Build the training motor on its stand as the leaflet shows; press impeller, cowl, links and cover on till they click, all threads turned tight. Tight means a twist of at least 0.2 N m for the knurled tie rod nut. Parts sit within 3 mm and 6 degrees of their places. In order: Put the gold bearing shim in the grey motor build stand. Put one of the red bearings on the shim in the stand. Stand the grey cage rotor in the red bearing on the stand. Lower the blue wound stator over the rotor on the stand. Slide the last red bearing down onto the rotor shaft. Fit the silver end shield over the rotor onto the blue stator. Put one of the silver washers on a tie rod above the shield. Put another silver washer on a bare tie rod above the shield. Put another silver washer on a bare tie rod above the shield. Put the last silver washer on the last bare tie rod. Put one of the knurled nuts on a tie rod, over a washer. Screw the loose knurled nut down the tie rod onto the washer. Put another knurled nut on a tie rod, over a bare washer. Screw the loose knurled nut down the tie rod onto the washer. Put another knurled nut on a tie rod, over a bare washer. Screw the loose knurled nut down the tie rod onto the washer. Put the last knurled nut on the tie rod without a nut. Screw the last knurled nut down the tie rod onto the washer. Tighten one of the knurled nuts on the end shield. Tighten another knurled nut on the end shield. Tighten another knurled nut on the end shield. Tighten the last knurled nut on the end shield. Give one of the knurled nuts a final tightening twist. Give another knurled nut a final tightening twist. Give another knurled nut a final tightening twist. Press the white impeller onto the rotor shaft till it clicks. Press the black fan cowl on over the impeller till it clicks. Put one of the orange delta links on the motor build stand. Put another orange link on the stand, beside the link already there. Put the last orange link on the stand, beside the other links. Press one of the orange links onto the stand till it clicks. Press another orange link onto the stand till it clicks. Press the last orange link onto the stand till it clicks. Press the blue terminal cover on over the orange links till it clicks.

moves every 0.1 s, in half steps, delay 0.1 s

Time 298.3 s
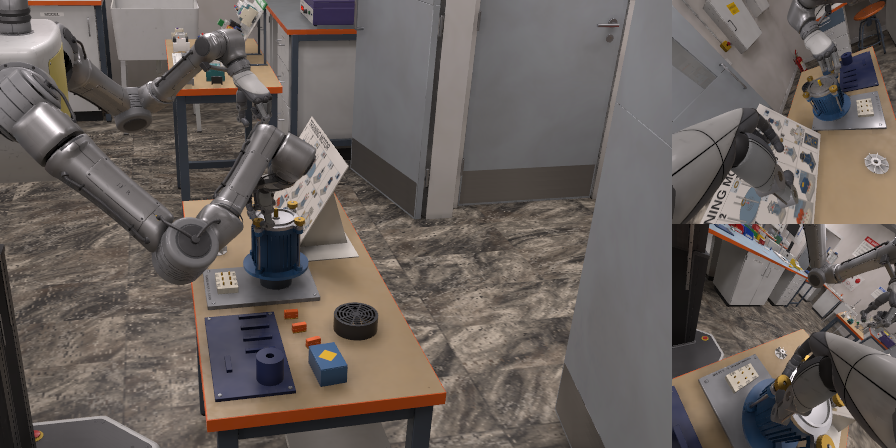C525 R463690651498600504440495580009t517534622i519568623m507548568r489547560e436662561 L451663741499600500422499563018t516473622i517425623m507453580r489457571e362661769

R497504497t499508498
R498498498t499508498
R498498498t499508498
Rt499508498
Rt499508498
Rt499508498
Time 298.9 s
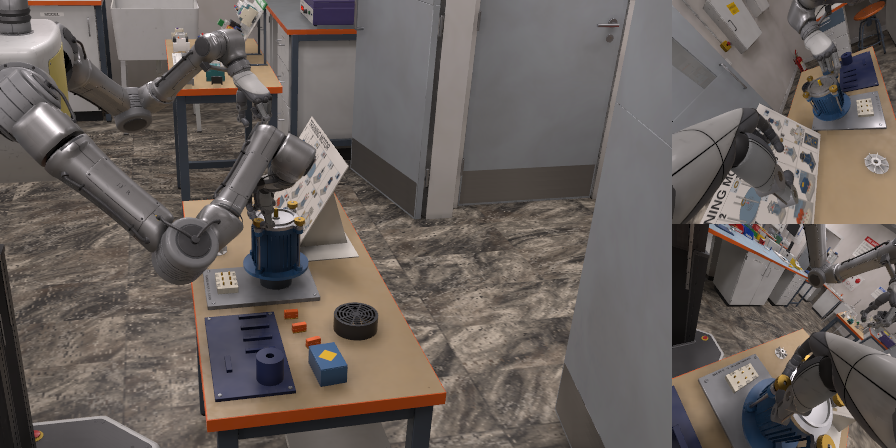C525 R463690651498600504440495580009t517534622i519568623m507548568r489547560e436662561 L451663741499600500422499563018t516473622i517425623m507453580r489457571e362661769

Rt499508498
Rt499507498i501493498
Rt499503499i500497499
Rt500499500i500501500
hold
Rt500499500
Rt500499500i500501500
Rt500498500i500502500
Rt499495500i499505500m500499502r500499502
Rm500499506r500497506
Ri499502500m500500506r500497507
R497498497m500500507r500498507
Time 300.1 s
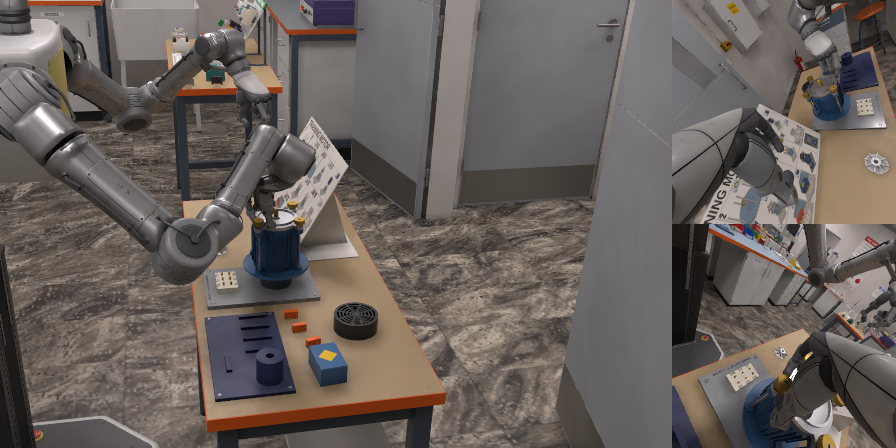C525 R463691651498600504440495580017t516528622i518574623m507547570r489545563e436662561 L451663741499600500422499563018t516473622i517425623m507453580r489457571e362661769

R489500494509500506500m500500506r500499505
R480502489521500517500m500499505r500500503
R470502498519500516500
R464502515r500500501
R463500529
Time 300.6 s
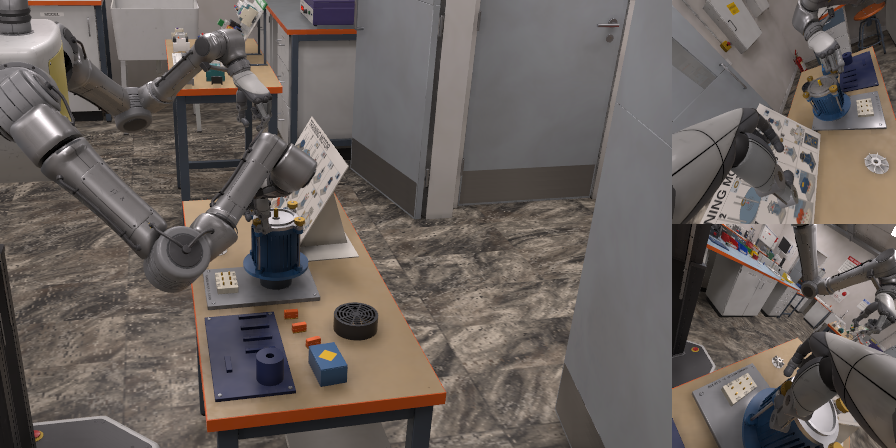C525 R459691651489598514441482578018t516527622i517574623m507547579r489543571e432666558 L451663741499600500422499563018t516473622i517425623m507453580r489457571e362661769

R464498535
R469496538t501505499
R475496540t501506499
R474496527t501507499
R472496504t501506499
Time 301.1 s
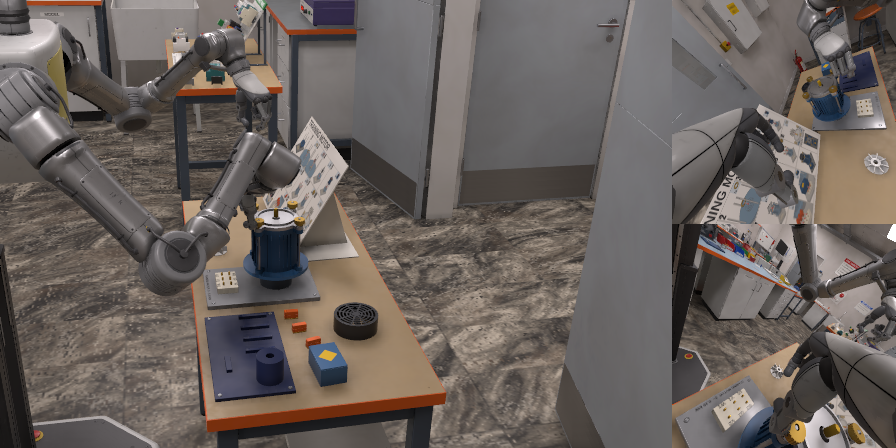C525 R450691658489598515442481579020t515524622i517574623m507547580r489543571e430669562 L451662741500600501422499563018t516473622i517425623m507453580r489457571e362661768

R496500460t500501500
R533500423t500498500
R555498436t500498501
R560498478
R530498513
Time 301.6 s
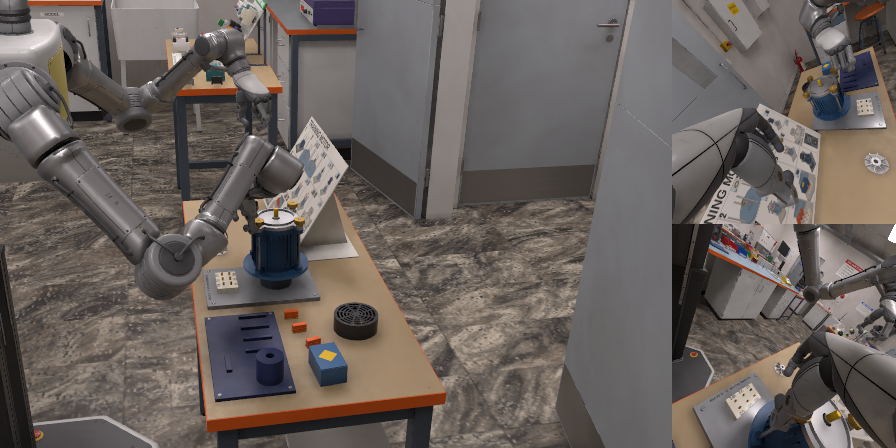C525 R454691649489598515441481578017t516528622i517574623m507547580r489543571e429667555 L451662741500600500422499563018t516473622i517425623m507453580r489457571e362661769

R488498528
R467498532
R462496533
R467496538t501506499
R473496541500498498500t501507498e499510535
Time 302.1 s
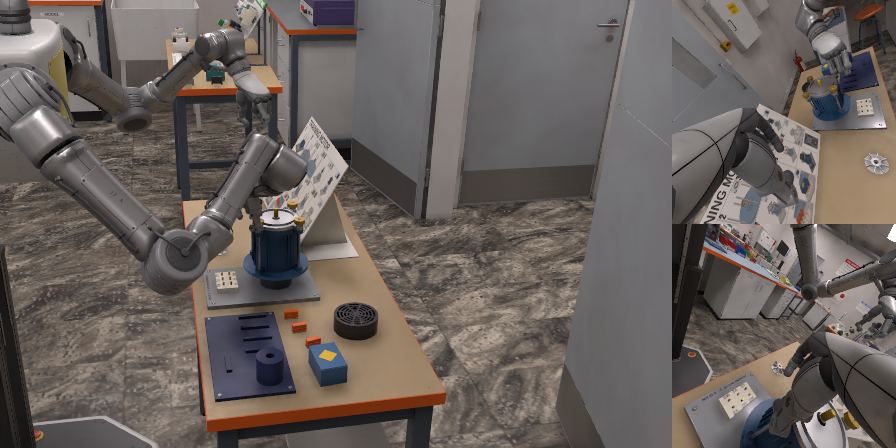C525 R454691655488598515441481579023t515522623i517574623m507547580r489543571e431668559 L451662741499600501422499563018t516473622i517425623m507453580r489457571e362661769

R474496527
R472496504t501505499
R496500460t500501500
R531500423t500498501
R554498438
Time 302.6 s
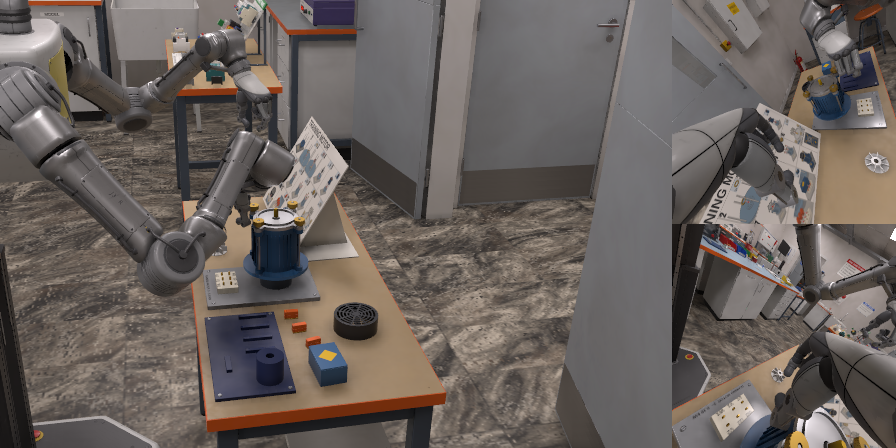C525 R448691657489598514440482578015t516529621i517574623m507547580r489543571e429670560 L451663742499600500422499563018t516473622i517425623m507453580r489457571e362661769

R560498478
R530498515
R488498528
R467498532
R462496533
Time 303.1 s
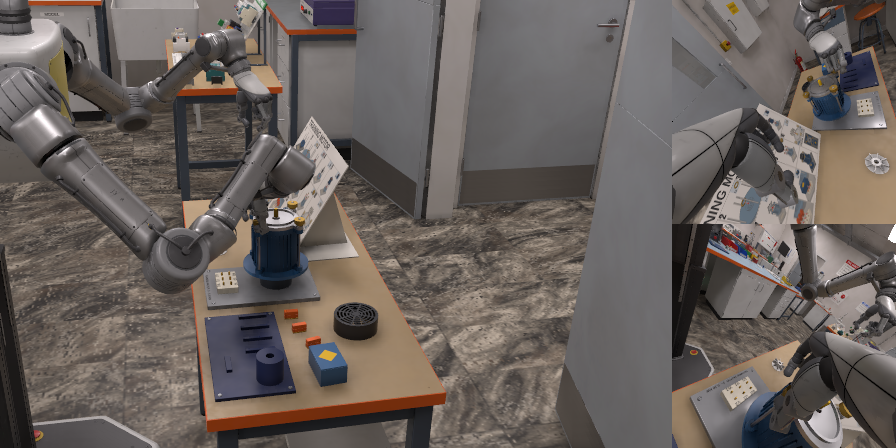C525 R458691652489598514440482578021t515523623i517574623m507547580r489543571e432666558 L451663741499600500422499563018t516473622i517425623m507453580r489457571e362661768

R467494538t502508498
R472496543t502509498
R471498529t502509499
R472498506t501508499
R496500462t500501500
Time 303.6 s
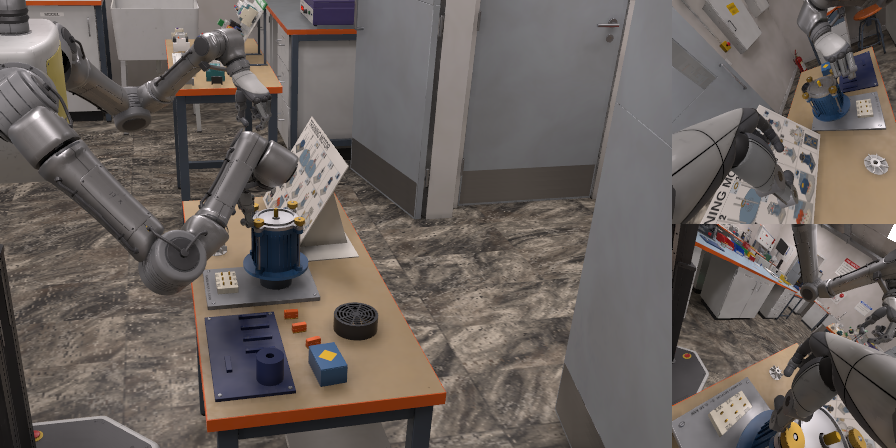C525 R449691659489598515441482579017t516528622i517574623m507547580r489543571e430669562 L451662741500600501422499563018t516473622i517425623m507453580r489457571e362661768

R531498425t500498500e496490454
R553496436t499497501
R560498478
R530498513
R488498528t500499500
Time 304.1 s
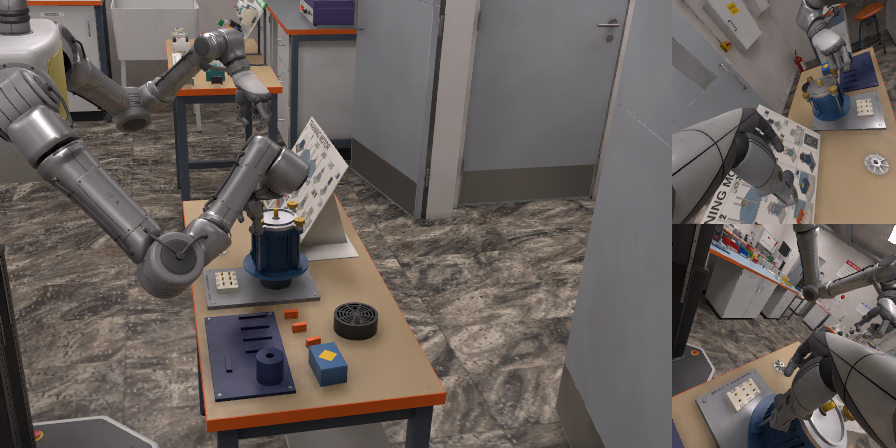C525 R458691649489598515440481578017t516528622i517574623m507547580r489543571e431666557 L451662741500600501422499563018t516473622i517425623m507453580r489457571e362661769

R467498532
R462496533
R467496538t501506499
R473496541t501508499
R473496529t501508499
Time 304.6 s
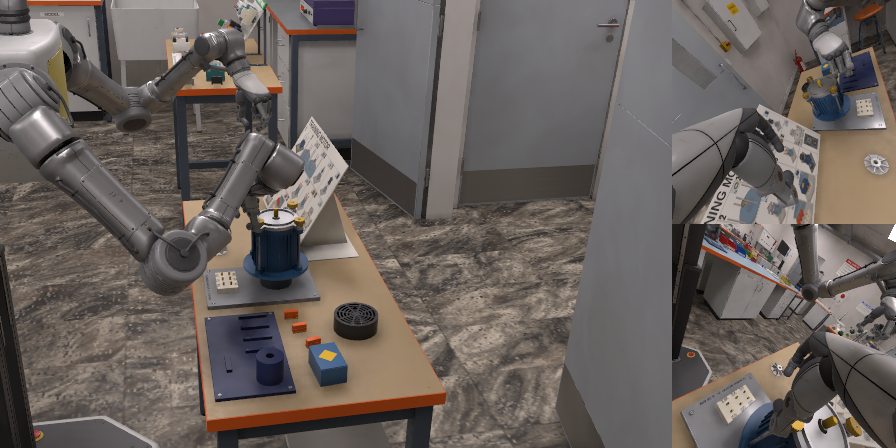C525 R452691656489598514441482578023t515522623i517574623m507547580r489543571e430668561 L451662741499600501422499563018t516473622i517425623m507453580r489457571e362661768

R472498506t501507499
R496500462t500502499
R531498423t500498500
R553496436
R558498478
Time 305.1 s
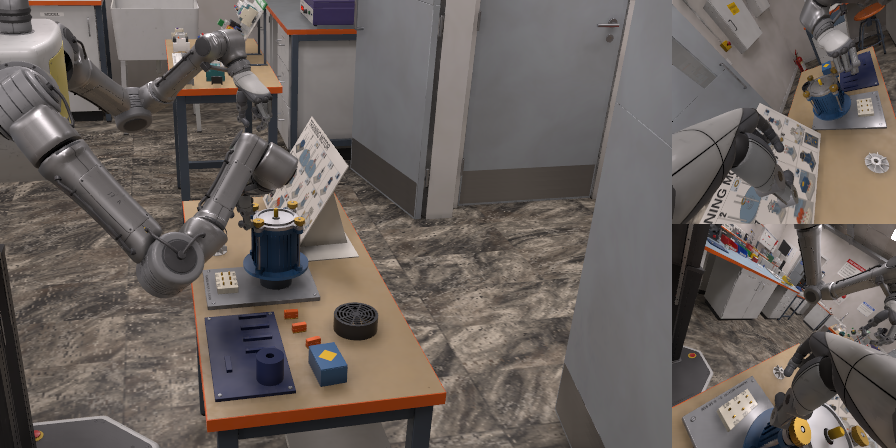C525 R451691652489598514440482578015t516529621i517574623m507547580r489543571e429668556 L451663742499600500422499563018t516473622i517425623m507453580r489457571e362661769

R530498515
R490500528
R467498530
R462496533e493516525
R467496540
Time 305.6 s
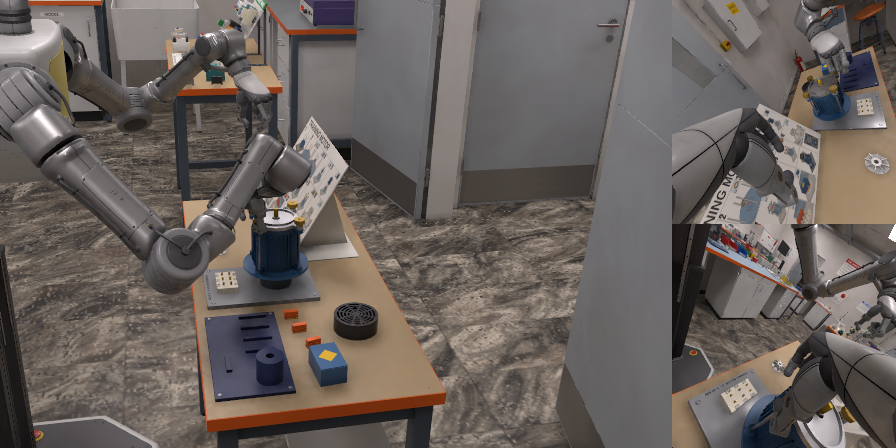C525 R456691653489598514440482578023t515522623i517574623m507547580r489543571e431667558 L451663741499600500422499563018t516473622i517425623m507453580r489457571e362661768

R472496543t501507499
R472498527t501507500
R472498504t501507500
R496500462t500501500
R531498425t500498500
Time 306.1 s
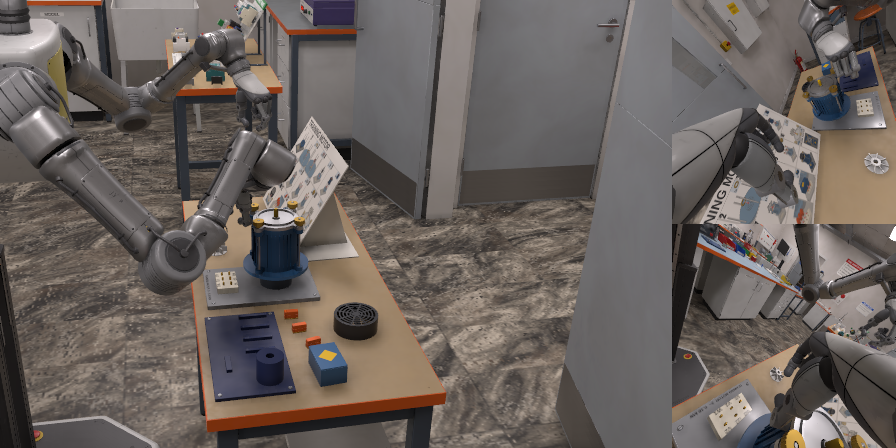C525 R448691660489598515441482578016t516529622i517574623m507547580r489543571e429670562 L451663742499600500422499563018t516473622i517425623m507453580r489457571e362661768

R553496436
R560498478
R530498513
R488500528
R467498532
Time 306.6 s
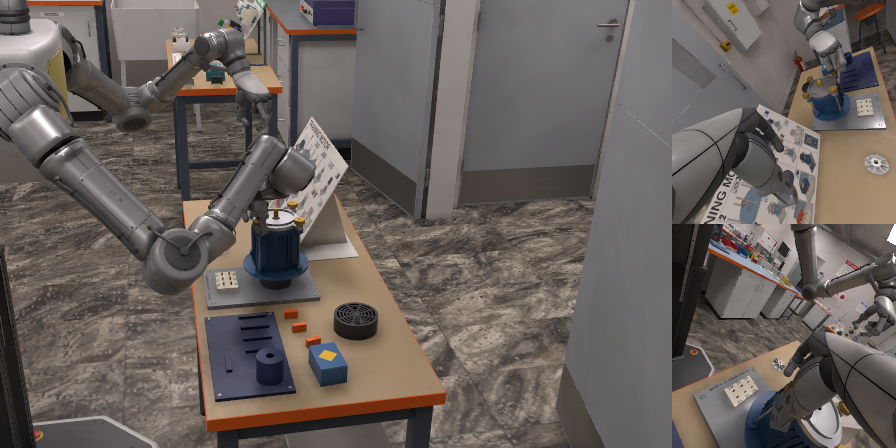C525 R458691650489598515440481578017t516527622i517574623m507547580r489543571e432666557 L451662741499600501422499563018t516473622i517425623m507453580r489457571e362661768

R462496533
R467494538t501506499
R473496541t501507499
R474498527
R472498504t501505499
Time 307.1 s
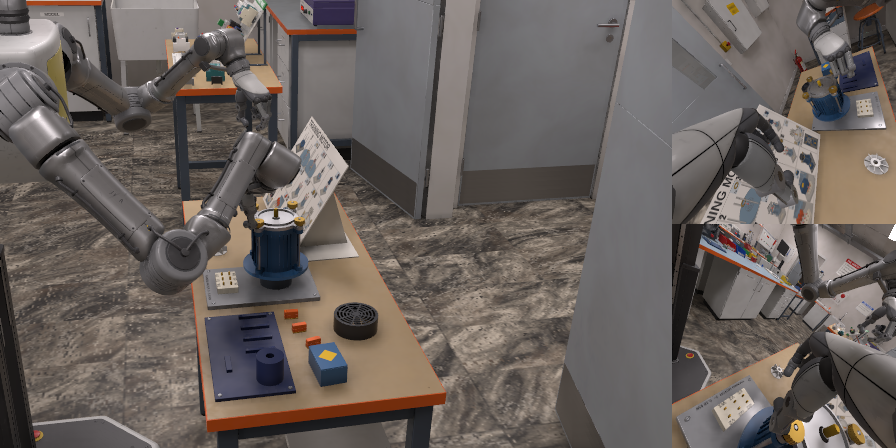C525 R450691658489598515441482579020t515525622i517574623m507547580r489543571e430668561 L451662741500600501422499563018t516473622i517425623m507453580r489457571e362661768

R494498462t500501500
R531498425t500498500e494492454
R555498436
R562498477
R552498507
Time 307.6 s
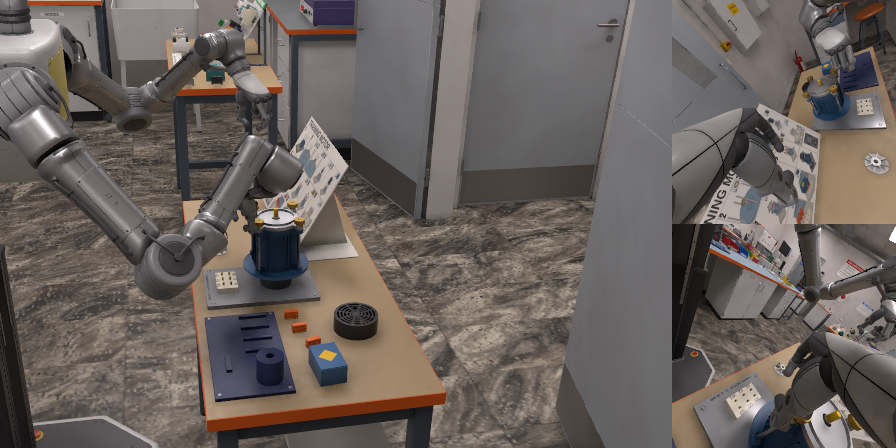C525 R454691649489598515440481578017t516528622i517574623m507547580r489543571e429667555 L451662741500600500422499563018t516473622i517425623m507453580r489457571e362661769

R535500516
R518498510
hold
hold
hold
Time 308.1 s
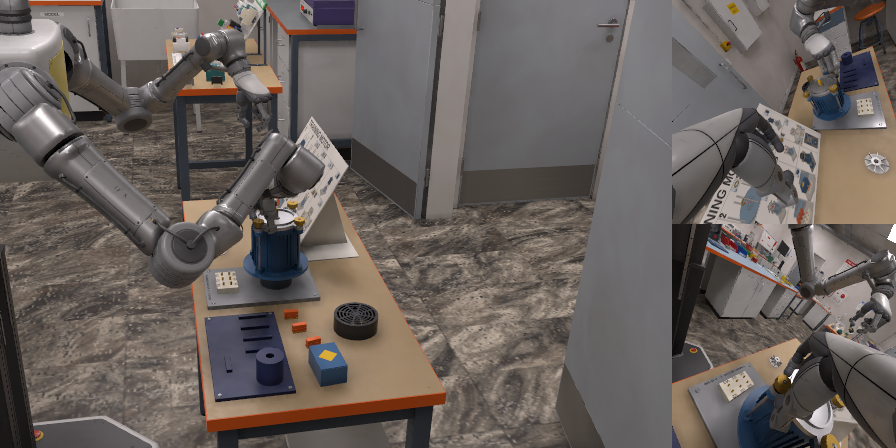C525 R463691651489598514440482578017t516527622i517574623m507547580r489543571e434664560 L451663742499600500422499563018t516473622i517425623m507453580r489457571e362661769

R487500493
R475500493502500500500
R466498505
R463498519
R463498529t500501500
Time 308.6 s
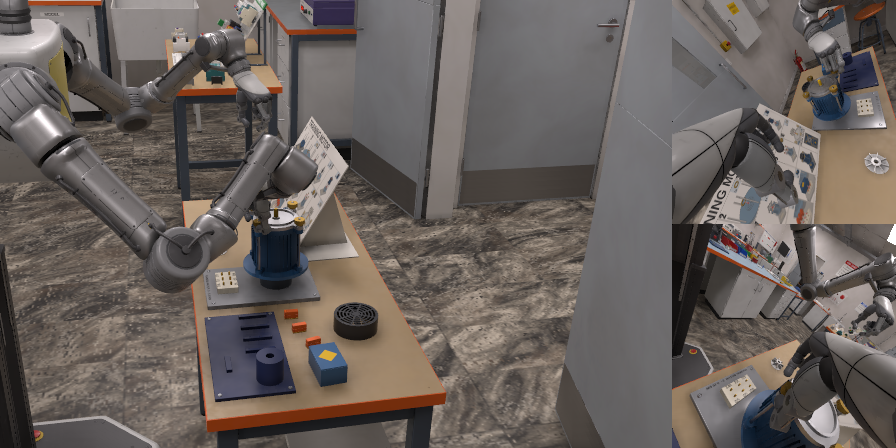C525 R459691651489598515440481578019t516526622i517574623m507547580r489543571e432666558 L451663741499600500422499563018t516473622i517425623m507453580r489457571e362661769

R464498535t501505500
R470498543t501507500
R475498542
R475498523t501507499
R477498495
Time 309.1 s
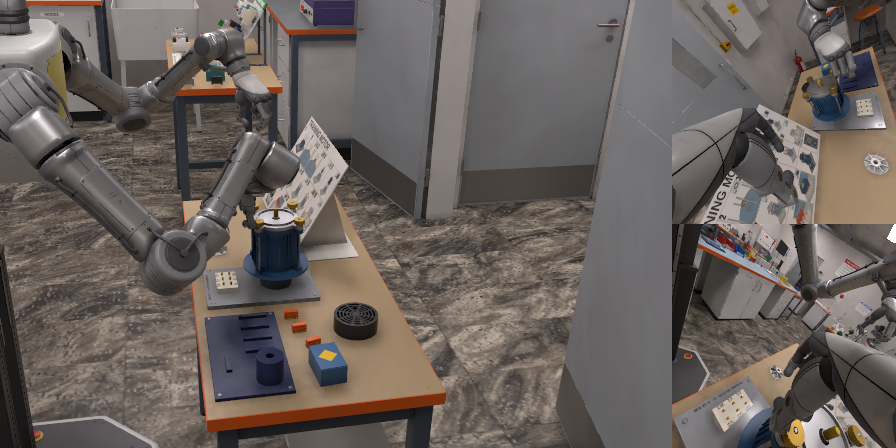C525 R450691659489598516441481579018t516526622i517574623m507547580r489543571e430669562 L451662741500600501422499563018t516473622i517425623m507453580r489457571e363661768

R502500451t500499500
R537498422
R557498443
R556498488t500499500
R522498519t500499500
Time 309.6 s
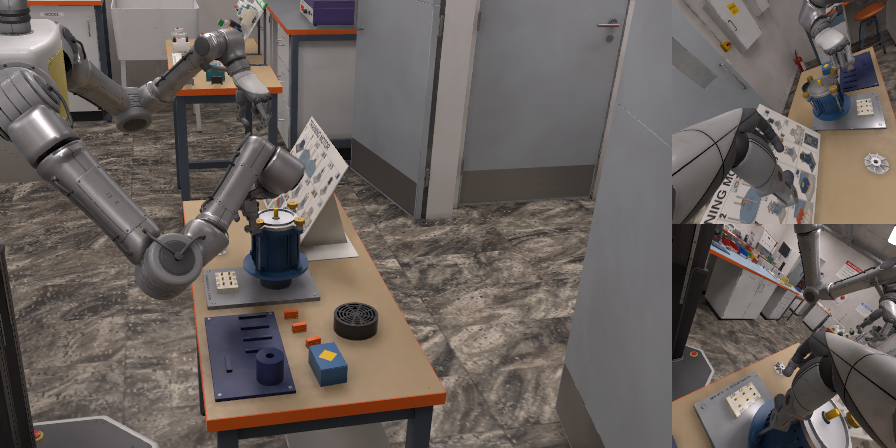C525 R455691649489598516440481578017t516528622i517574623m507547580r489543571e430667555 L451662741500600501422499563018t516473622i517425623m507453580r489457571e362661769

R483498529
R465498529
R462498535t501506500
R468498542t501508500e497514534
R475498542500500500500t501507499
